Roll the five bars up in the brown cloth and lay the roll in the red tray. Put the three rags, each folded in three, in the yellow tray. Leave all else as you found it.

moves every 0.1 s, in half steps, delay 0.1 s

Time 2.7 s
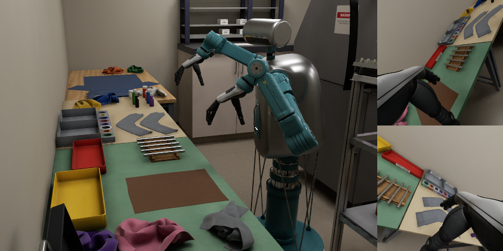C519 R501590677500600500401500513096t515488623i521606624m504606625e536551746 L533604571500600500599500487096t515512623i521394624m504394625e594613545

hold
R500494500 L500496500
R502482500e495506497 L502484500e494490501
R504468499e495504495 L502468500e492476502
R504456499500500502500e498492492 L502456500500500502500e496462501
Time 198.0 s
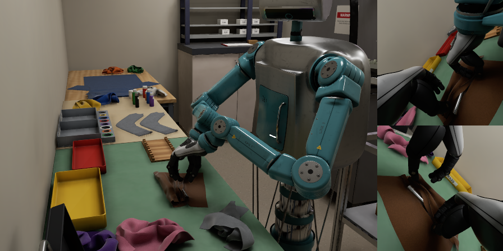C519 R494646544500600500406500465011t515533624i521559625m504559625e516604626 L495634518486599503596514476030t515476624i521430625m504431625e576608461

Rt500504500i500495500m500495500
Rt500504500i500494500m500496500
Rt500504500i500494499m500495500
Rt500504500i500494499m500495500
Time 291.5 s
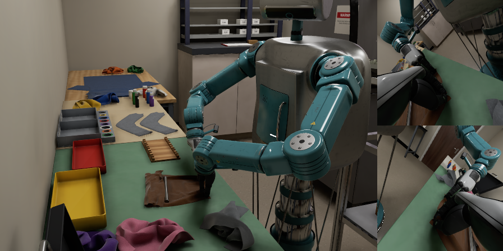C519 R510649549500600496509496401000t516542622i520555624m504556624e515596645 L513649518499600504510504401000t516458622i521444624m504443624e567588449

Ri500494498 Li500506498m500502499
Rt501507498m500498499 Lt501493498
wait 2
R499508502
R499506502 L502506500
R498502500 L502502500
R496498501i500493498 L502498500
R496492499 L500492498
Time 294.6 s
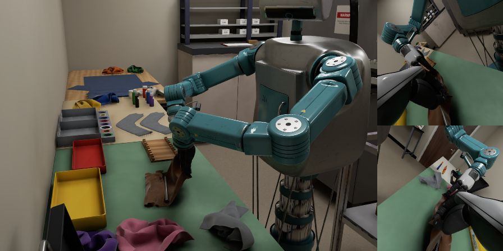C519 R492626547500600497509497400000t516542623i521555625m504554624e507585642 L496626515500600504509504401000t515458623i521445625m504446624e557579452

hold
hold
L500500500
hold
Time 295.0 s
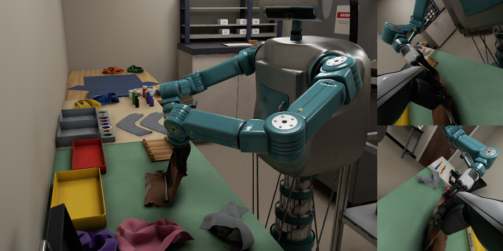C519 R490625547500600497510497401000t516542623i521555625m504554624e506584640 L494625514500600504509504401000t515458623i521445625m504446624e554578454

hold
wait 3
B501500500
B510498500
B524496500
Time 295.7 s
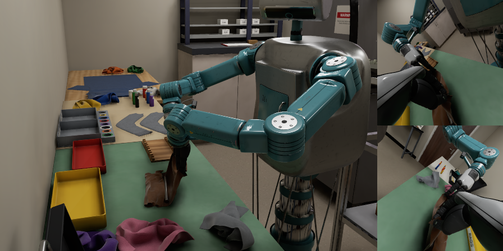C519 R490625547500600497509497401000t516542623i521555625m504554624e505584640 L493625514500600504509504401000t515458623i521445625m504446624e554578454

B537494500
B542493500
B537494500
B522497500
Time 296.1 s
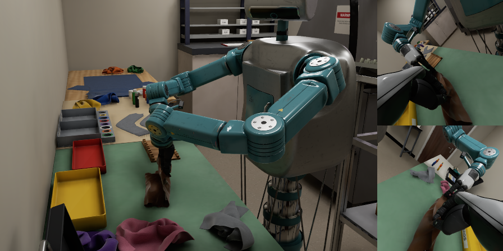C519 R475625546501600497509497400000t516542623i521555625m504554624e491584639 L479625513500600504509504401000t515458623i521445625m504446623e540578452

hold
hold
hold
hold
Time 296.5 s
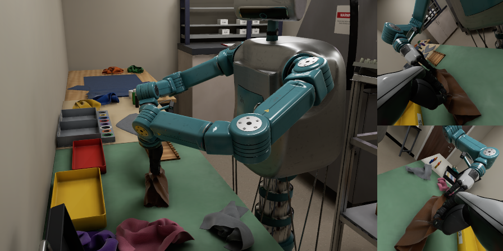C519 R470625545500600497509497401000t516542623i521555625m504554624e486584638 L474625512500600504509504401000t515458623i521445625m504446623e534578451

hold
hold
hold
R498500500500502500500 L498500500500498500500
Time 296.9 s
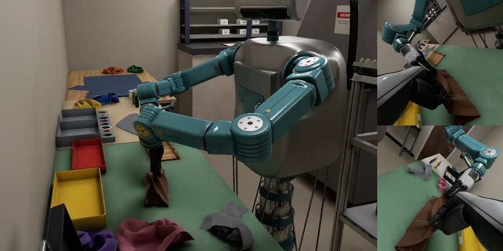C519 R470625545500600497509497401000t516542623i521555625m504554624e486584638 L474625512500600504509504401000t515458623i521445625m504446623e535578451

R496502499500506500500 L498502499500492500500
R496502499500514500500 L496502499500484500500
R494502499500522500500 L494502499500476500500
R490504500500528500500 L491504498500468500500
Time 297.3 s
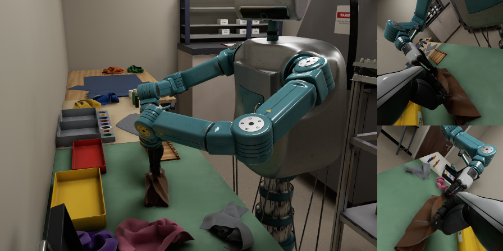C519 R469625545500600497504497400000t516542623i521555625m504554624e486584638 L473625512500600504515504401000t515458623i521445625m504446623e535578451

R487504499500530500500 L489504498500466500500
R489504496498532500500 L489504498500464502500
R489504498499532502500 L489504498500464502500
R489506498500532502500 L489504498500464500500
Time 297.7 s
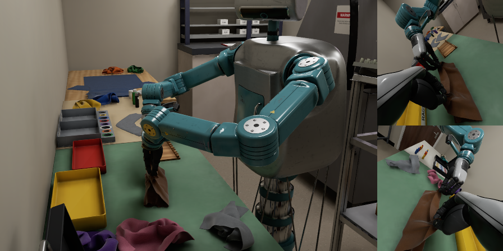C519 R467626544500600496482496402000t516542623i522555625m504554624e487585640 L471626512499600503539503408000t515458623i521445625m504446623e538578448

R487506499500534500500 L489506496500464500500
R489506498500534500500 L489508496500464500500
R489508498500534500500 L489508498500464500500
R487510499500536500500 L489508498500464500500e503500497
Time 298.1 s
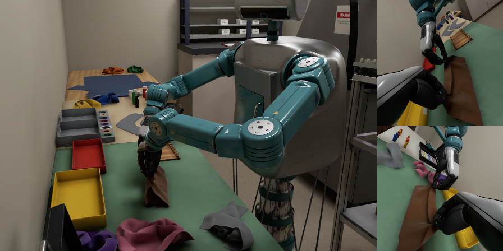C519 R464627544499600497458496409000t516542623i522555625m504554624e488588639 L469628511498600503562503422000t514458623i521445625m504446623e540579447

R490510500500536500500 L489510498500464502500
R489508498500536502500 L487508499500464502500
R489508498500536502500 L489510498500464500500
R487510499500536500500 L487508499500466500500
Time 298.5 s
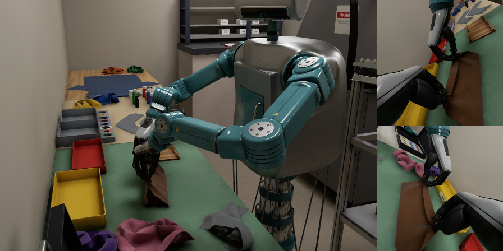C519 R462629544498600497436496424000t516542623i522555625m504554624e490592636 L466630510497600502581504442000t514458623i521445625m504446623e541580447

R488510501500532500500 L489508498500468500500
R494506499500520500500 L493506498500478500500
hold
hold
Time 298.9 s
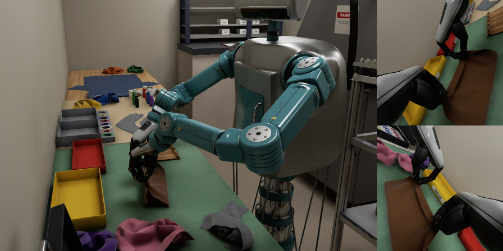C519 R460631544497600497420496440000t516542623i522555625m504554624e491595632 L464631510497600502592504461000t514458622i521445625m504446623e540583449

hold
hold
hold
L502500501
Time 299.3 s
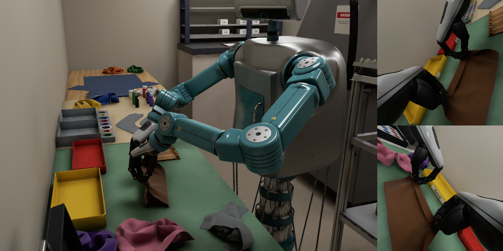C519 R460631544497600497420496440000t516542623i522555625m504554624e491595632 L464631510496600501592504461000t514458622i521445625m504446623e540583449

hold
hold
hold
hold
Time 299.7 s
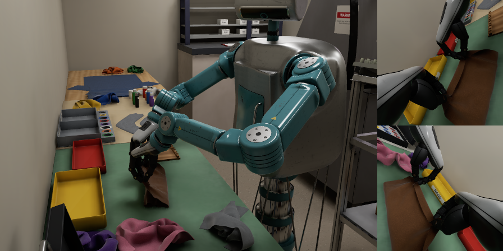C519 R460631544497600497420496440000t516542623i522555625m504554624e491595632 L464631510496600501592504461000t514458622i521445625m504446623e540583449

hold
hold
hold
hold
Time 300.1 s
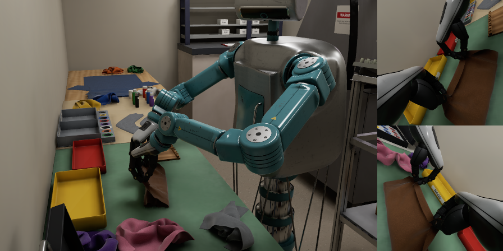C519 R460631544497600497420496440000t516542623i522555625m504554624e491595632 L464631510496600501592504461000t514458622i521445625m504446623e540583449

hold
hold
hold
hold
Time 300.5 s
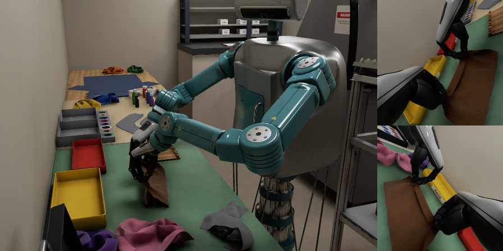C519 R460631544497600497420496440000t516542623i522555625m504554624e491595632 L464631510496600501592504461000t514458622i521445625m504446623e540583449

hold
hold
hold
hold
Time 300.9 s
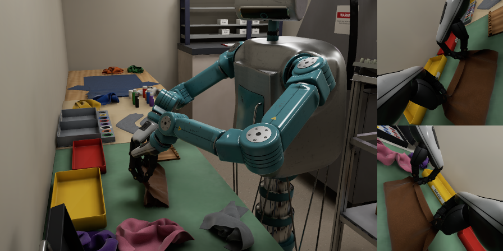C519 R460631544497600497420496440000t516542623i522555625m504554624e491595632 L464631510496600501592504461000t514458622i521445625m504446623e540583449

hold
hold
hold
hold
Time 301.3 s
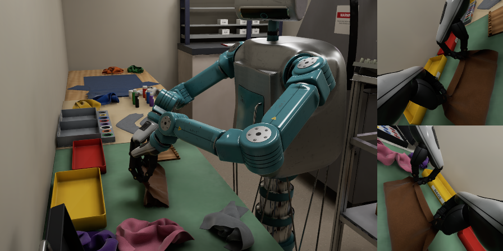C519 R460631544497600497420496440000t516542623i522555625m504554624e491595632 L464631510496600501592504461000t514458622i521445625m504446623e540583449

hold
hold
hold
hold
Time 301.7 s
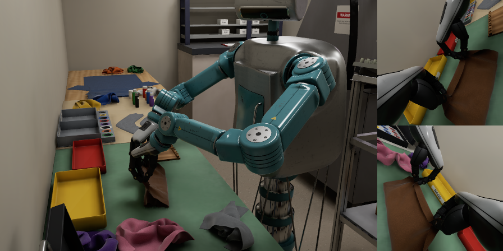C519 R460631544497600497420496440000t516542623i522555625m504554624e491595632 L464631510496600501592504461000t514458622i521445625m504446623e540583449

hold
hold
hold
hold
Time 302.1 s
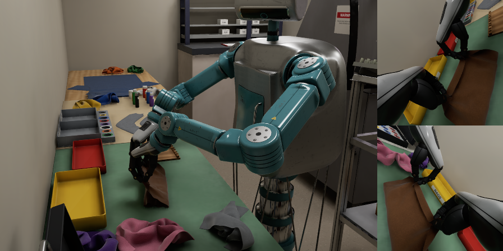C519 R460631544497600497420496440000t516542623i522555625m504554624e491595632 L464631510496600501592504461000t514458622i521445625m504446623e540583449

hold
hold
hold
hold
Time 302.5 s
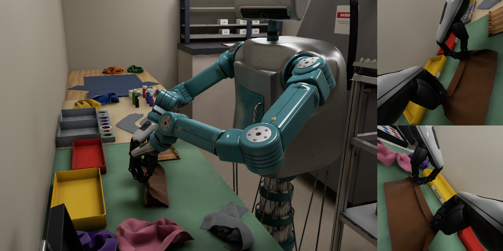C519 R460631544497600497420496440000t516542623i522555625m504554624e491595632 L464631510496600501592504461000t514458622i521445625m504446623e540583449

hold
hold
hold
hold
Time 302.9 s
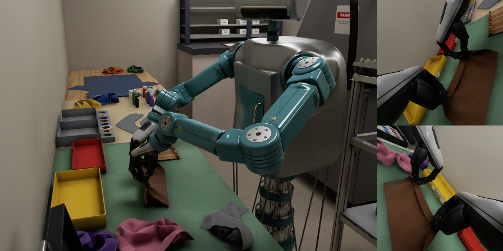C519 R460631544497600497420496440000t516542623i522555625m504554624e491595632 L464631510496600501592504461000t514458622i521445625m504446623e540583449

hold
hold
hold
hold
